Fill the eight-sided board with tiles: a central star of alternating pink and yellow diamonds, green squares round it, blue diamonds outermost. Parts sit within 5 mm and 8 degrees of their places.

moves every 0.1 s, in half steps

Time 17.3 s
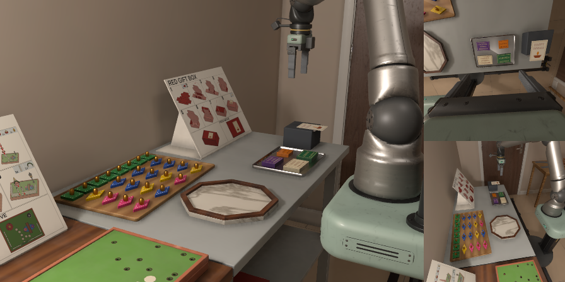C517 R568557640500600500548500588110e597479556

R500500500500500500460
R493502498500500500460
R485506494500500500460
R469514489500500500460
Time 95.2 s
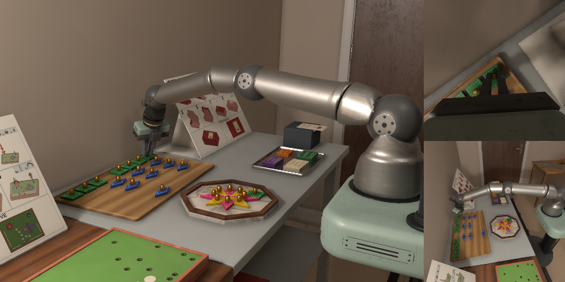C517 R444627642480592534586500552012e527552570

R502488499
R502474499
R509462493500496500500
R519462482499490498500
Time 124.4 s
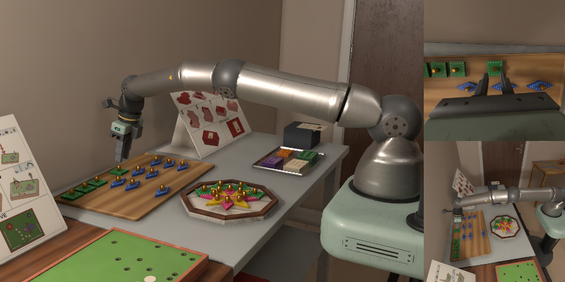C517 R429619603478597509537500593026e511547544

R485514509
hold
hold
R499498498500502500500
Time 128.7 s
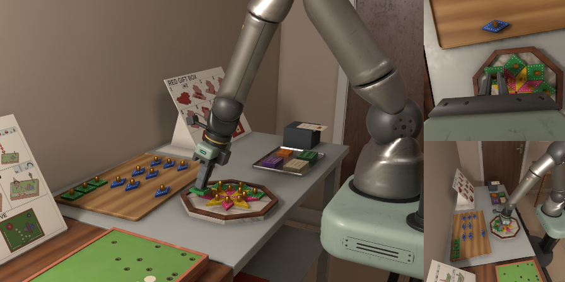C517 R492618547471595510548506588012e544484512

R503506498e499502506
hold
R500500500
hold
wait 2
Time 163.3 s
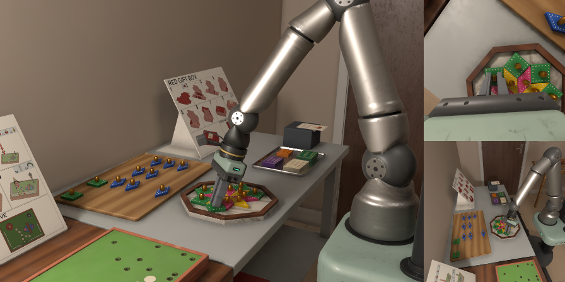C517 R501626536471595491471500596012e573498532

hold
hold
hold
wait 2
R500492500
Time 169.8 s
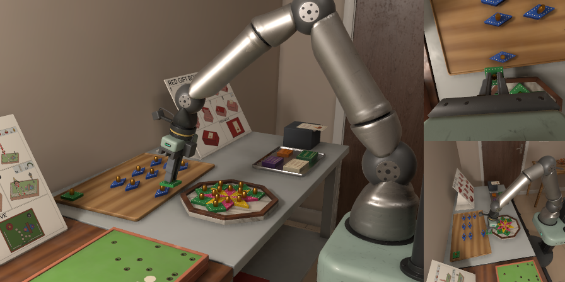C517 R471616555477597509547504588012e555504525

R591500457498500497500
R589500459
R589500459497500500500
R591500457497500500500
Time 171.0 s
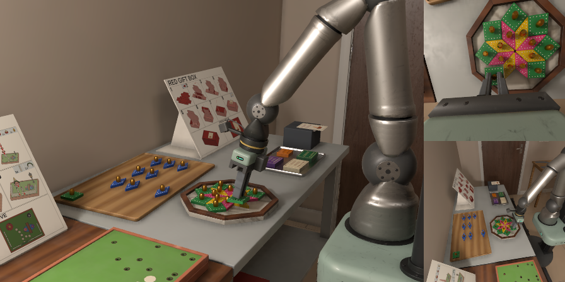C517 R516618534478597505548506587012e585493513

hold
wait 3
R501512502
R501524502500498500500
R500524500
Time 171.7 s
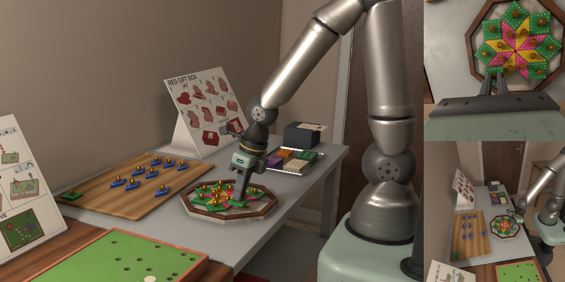C517 R516621534478597505548506588012e583493514

R500518500
R500512503
R501510504503502500500
R501510502510502503500
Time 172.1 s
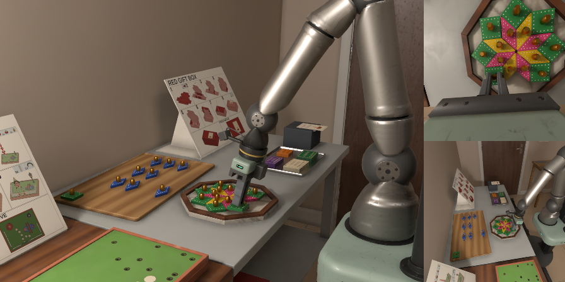C517 R516624535478597506548506588012e580494515

R500510500516500505500
R499506498512500503500
hold
hold
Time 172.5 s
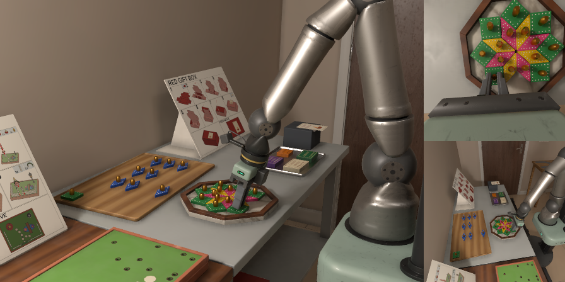C517 R516626535476596513548500588012e579494513

hold
R498500501500500500514
hold
hold
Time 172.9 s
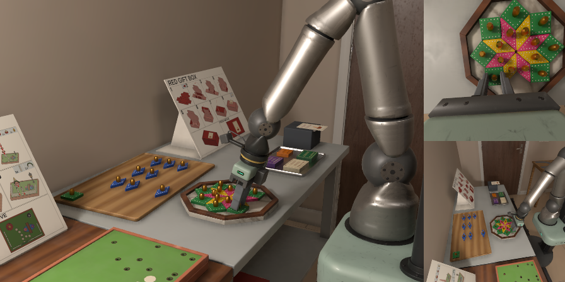C517 R516626535476596513548500588026e578494513

hold
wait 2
R500484500
R500466500
R491464502501498502500
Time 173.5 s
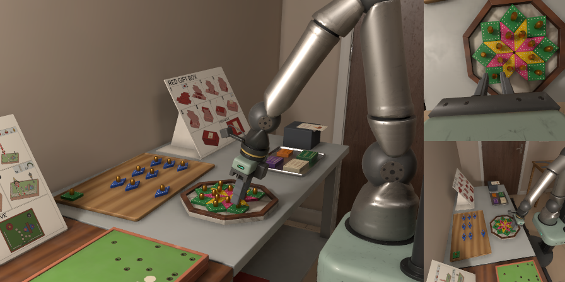C517 R516621535476596513548500588026e582493513

R474472505500494503500
R449486509500490503500
R428496515501490502500
R411500516501490502500
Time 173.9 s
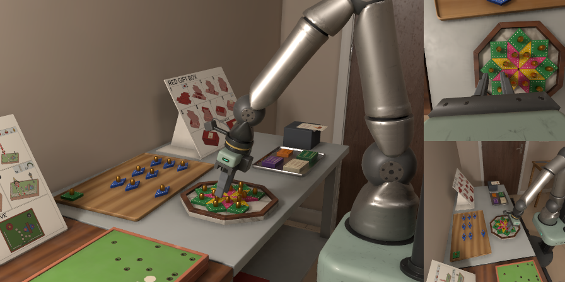C517 R503618537474596512542500591026e578494514

R402500518500488503500
R401500519500488503500
R399500520501488504500
R399500517501488504500
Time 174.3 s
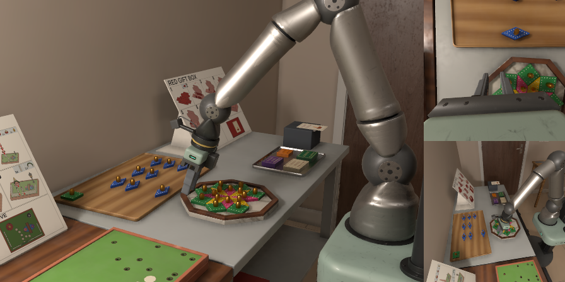C517 R481618541471595510533501594026e564499519

R399500520501490504500
R399500520502490503500
R399500517502488503500
R399500517501488504500
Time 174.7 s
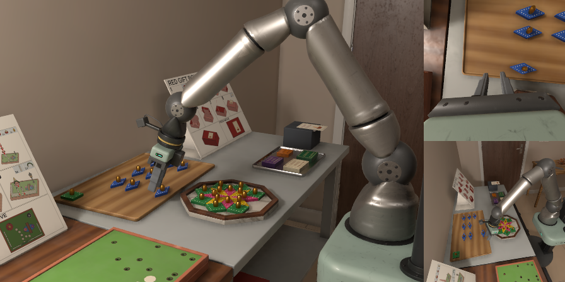C517 R459618545468594508525500597026e549507524

R399500520501490504500
R399500520501490504500
R399500517501488504500
R401500519501488504500
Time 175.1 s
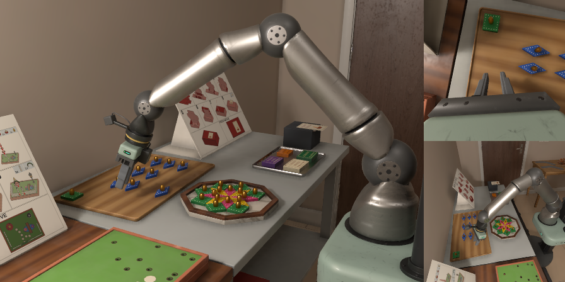C517 R436618550465594505517501599026e536518530

R399500520501488504500
R399500520501490504500
R401498519501490504500
R407500517501488504500
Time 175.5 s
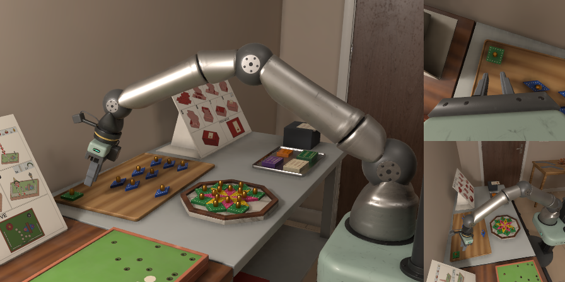C517 R415618554463593503509501600026e523535534

R417502514501488504500
R440508511501492504500
R465514507501494504500
R484510505
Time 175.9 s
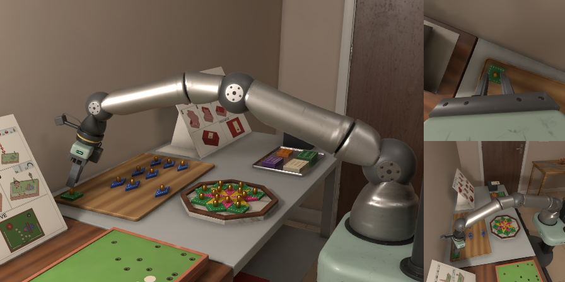C517 R404621556461592501502500600026e514553536

R494502502
R499498498500500500500
hold
hold
hold
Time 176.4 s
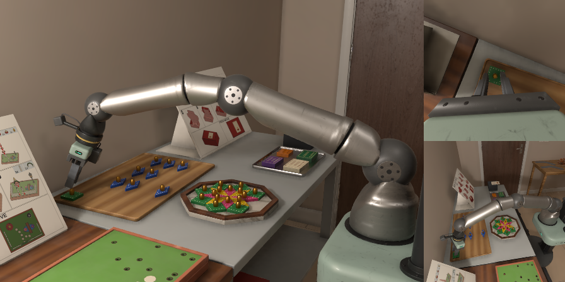C517 R403621556461592501502500600026e514554536

R500518500
R500534500
R498532501
R500518500
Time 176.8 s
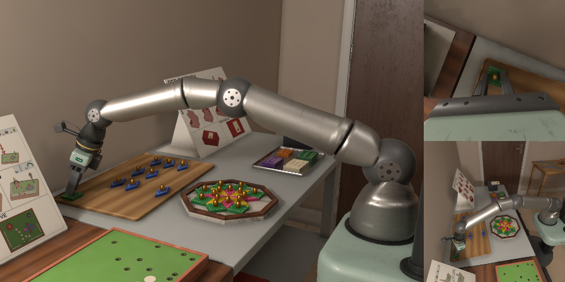C517 R403626556461592501502500600026e513556536

R500508500
hold
R500500500500500500474
hold
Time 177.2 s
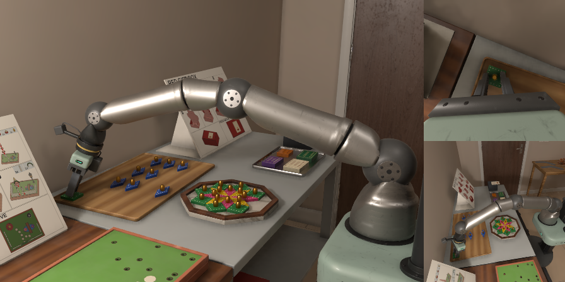C517 R403627556461592501502500600018e513556536

R500500500
hold
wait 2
R500488500
R503474500
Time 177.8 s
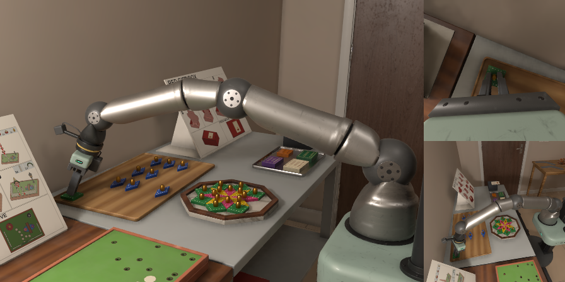C517 R403626556461592501502500600012e513556536

R512464499500496500500
R526462498500492500500
R549462495499488498500
R572468492499486498500
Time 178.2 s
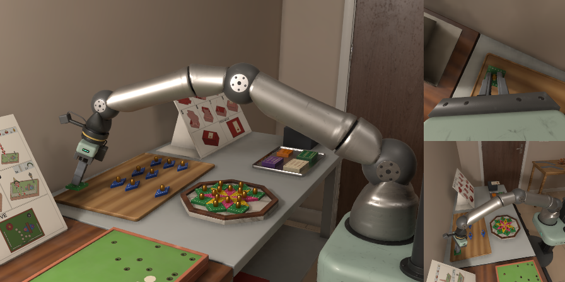C517 R409618555461592498497500600012e519545538

R589482491499484498500
R598494490498484497500
R603500489498484497500
R604502490498484497500
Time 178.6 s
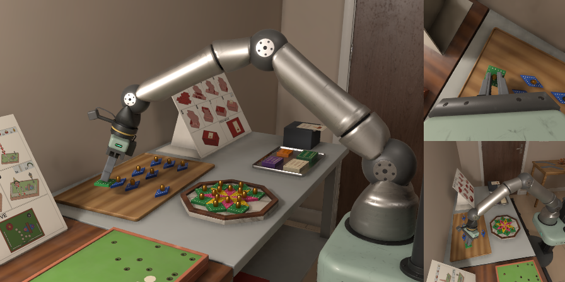C517 R430616553462592493485501599012e534526542

R601502490498484497500
R601502490498484497500
R603500489498484497500
R603500489498484497500
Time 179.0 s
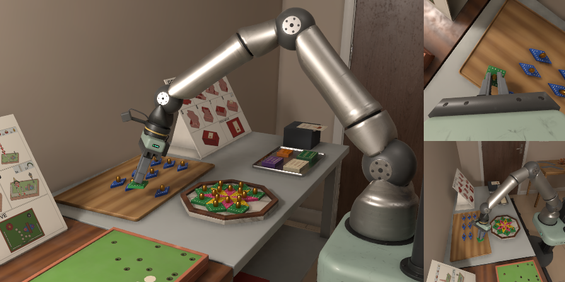C517 R452616551465593488473503596012e549514545

R601500490499484498500
R601500490499484498500
R601500490496484498500e570470509
R601500490498484497500e569474504
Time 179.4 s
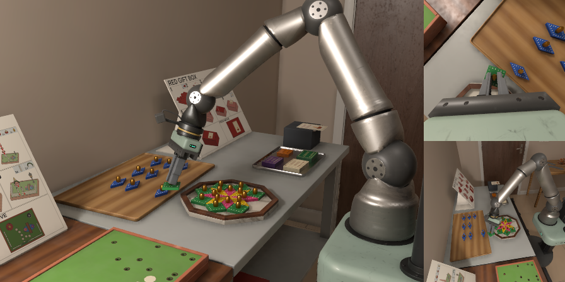C517 R475616548467593482462504592012e565506546

R601500490498484497500
R600500488498486497500
R599500491498486497500
R601500490499484498500
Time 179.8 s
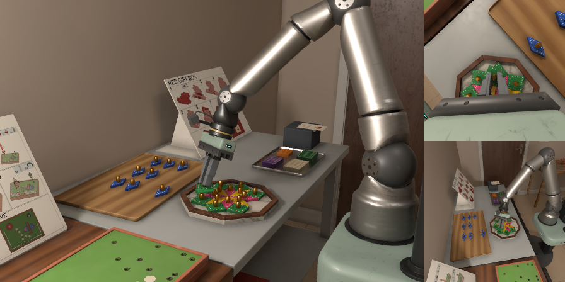C517 R497616546471593478452506588012e579500543

R601500490497484500500
R599500491496484498500
R592500492498484497500
R581502490499484498500
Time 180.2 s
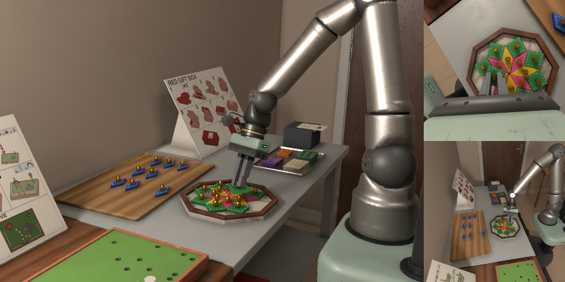C517 R519616544474593473442507581012e590496534

R558510493499486498500
R535518496499490498500
R516514498
hold
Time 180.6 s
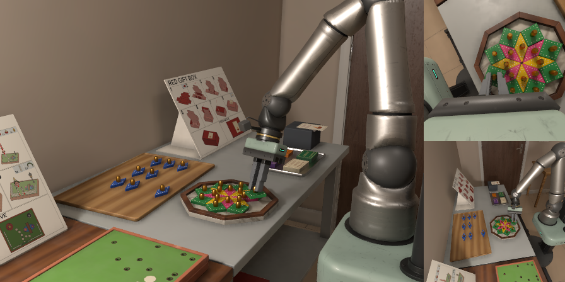C517 R527618543477593471436508577012e593495532

hold
hold
hold
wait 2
R501512502500496500500
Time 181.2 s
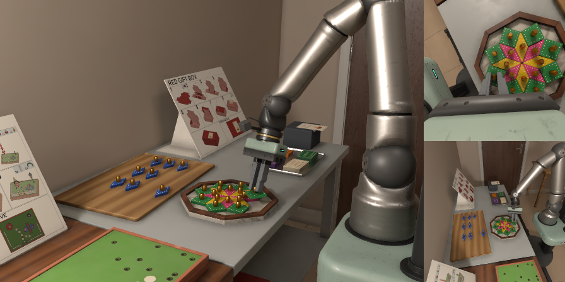C517 R527618543477593471436508577012e593495532

R501522502
R500522500500498500500
R500518500
R498514501
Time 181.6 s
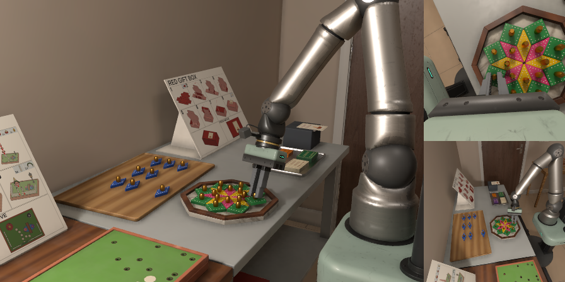C517 R528623543478593471435508575012e592497539

R498510501
R498510501505500509500
R500510500508500517500
R500506500
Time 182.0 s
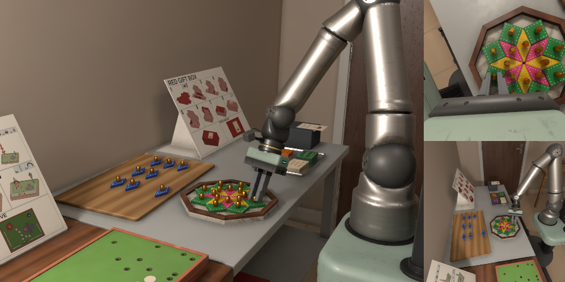C517 R527625543472592473434502575012e593498541

R500502500502500503500
hold
hold
R500502500500500500514
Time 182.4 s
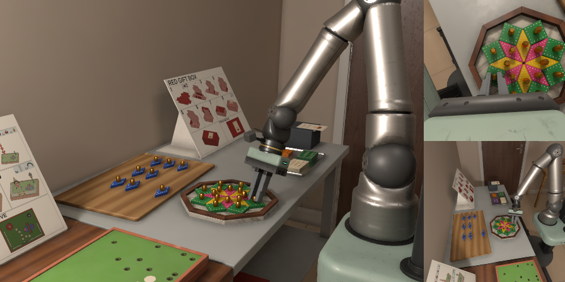C517 R527625543471592474434500575012e594497541

hold
hold
hold
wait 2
R500490500
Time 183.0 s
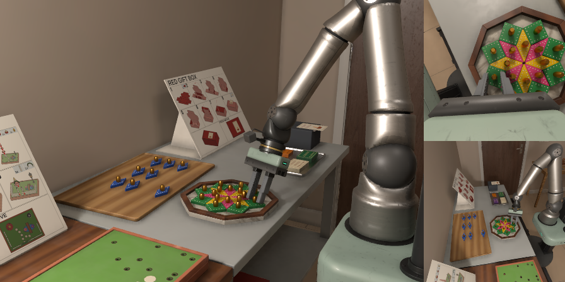C517 R527626543471592474434500575026e594498541

R500482500
R500478500
R497480500
R488478504500508497500
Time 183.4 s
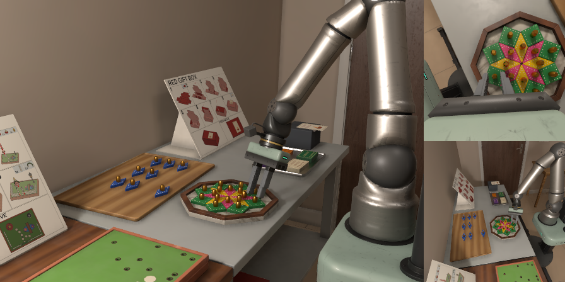C517 R527622543471592474434500575026e594496535

R475476510501516494500
R453486518501524492500
R432496527501530489500
R416500532500532487500
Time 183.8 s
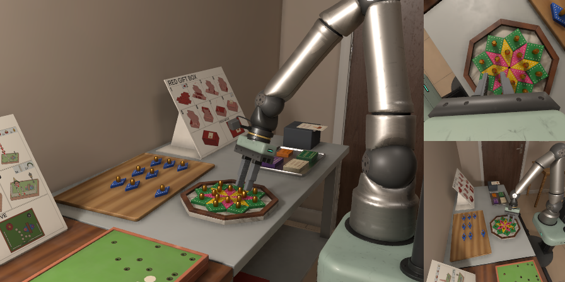C517 R520618546472594479445502584026e589496535

R407500534503532488500
R404500536503532488500
R403500535501534489500
R404500536501534489500
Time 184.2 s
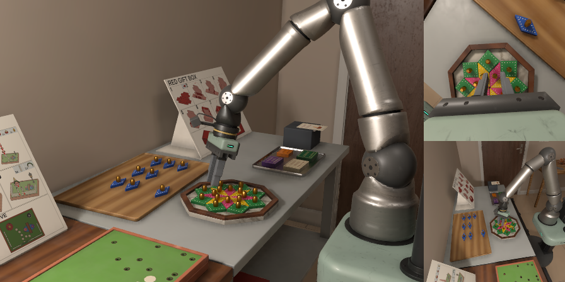C517 R497618555478597487471506595026e575501542

R404500536503532488500
R406500535504532489500
R406500535503532490500
R404500536501532489500
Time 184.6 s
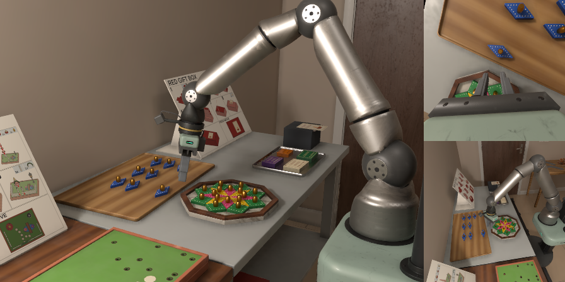C517 R476618563484599493495506600026e557510545

R404502536501534489500
R406500535504532489500
R407500537504532489500
R410500534501532489500
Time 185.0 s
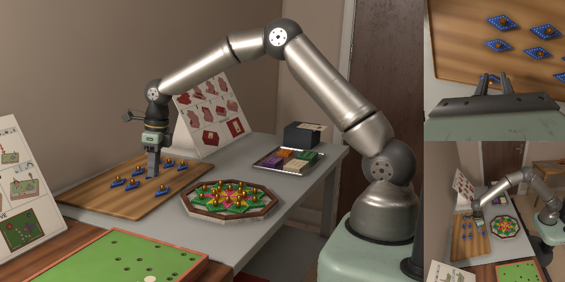C517 R455618571493600498520504598026e538524547

R422502530503532490500
R445512520504526492500
R466522511502520493500
R483518508
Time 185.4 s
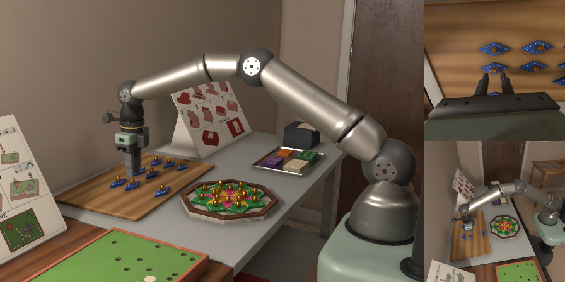C517 R443621575500600500540500592026e525540546

hold
hold
hold
hold
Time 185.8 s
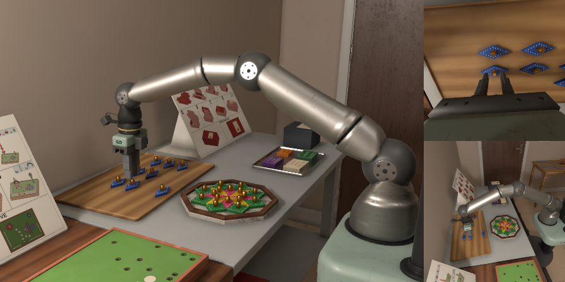C517 R442622576500600500540500591026e524541546

R500516500
R500530500
R501530502
R501518502
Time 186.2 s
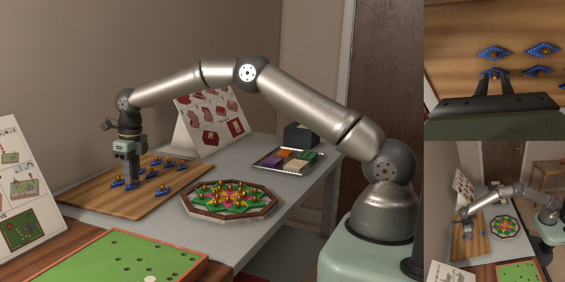C517 R442626576500600500540500591026e524542547

R500510500
hold
hold
R500500500501502502474
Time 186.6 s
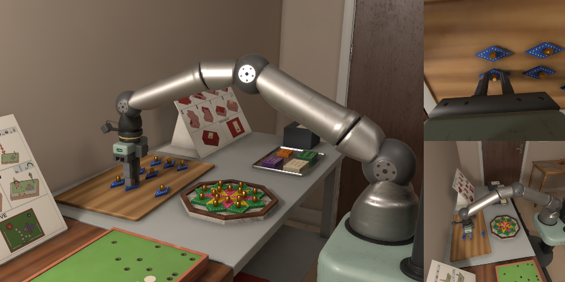C517 R442628576500600500540500591026e523543547

hold
R500500500500500500500
hold
hold
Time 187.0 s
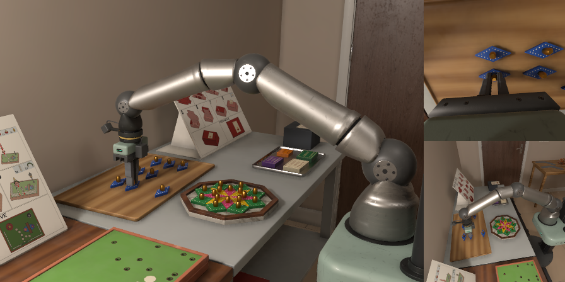C517 R442628576500600500541500591012e524543547

hold
R500488500
R502474499
R511464494500504500500
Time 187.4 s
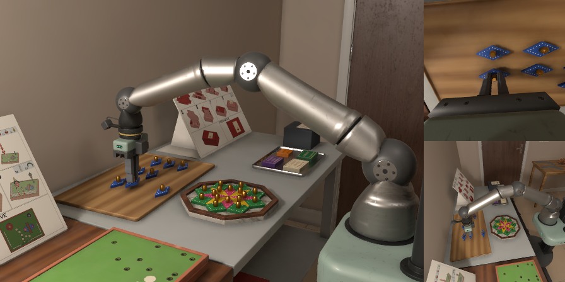C517 R442624576500600500541500591012e524541546

R524462489500506500500
R547464479500510500500
R567470466500514500500
R584482458499514498500
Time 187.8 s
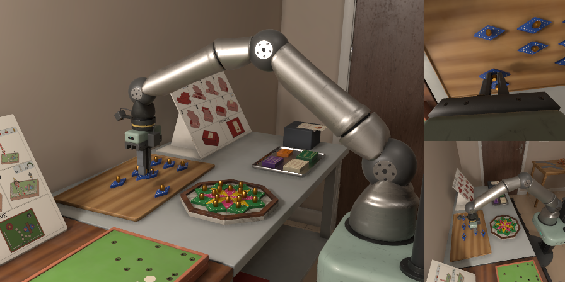C517 R454617570499600501549500587012e532528543

R591494454499514498500
R594498452499514498500
R595498449500514500500e565438473
R594500452500512500500
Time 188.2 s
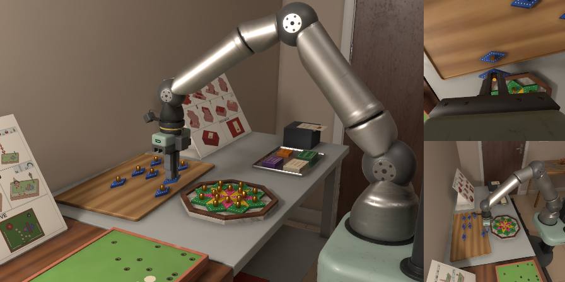C517 R475617559499600501558500582012e547512536

R596500454499512498500
R594500452499514498500
R594500452499514498500
R594500452499514498500
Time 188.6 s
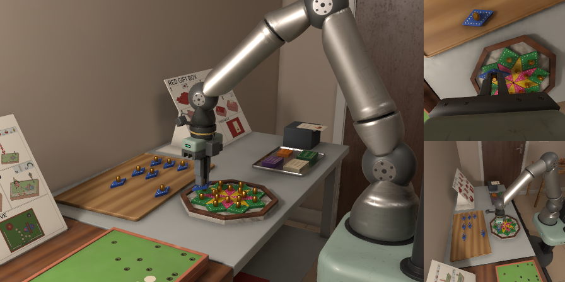C517 R495617549499600500566500575012e561502528

R593500453499514498500
R593500453502514499500
R593500453502514499500
R587500455499514498500
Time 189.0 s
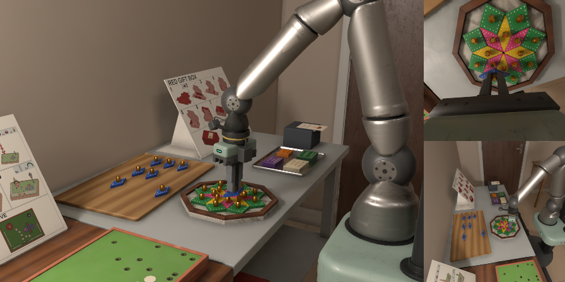C517 R513617540500600501573499569012e576495519

R576502461499512498500
R555512473499510498500
R532520483500508500500
R512516493500506500500
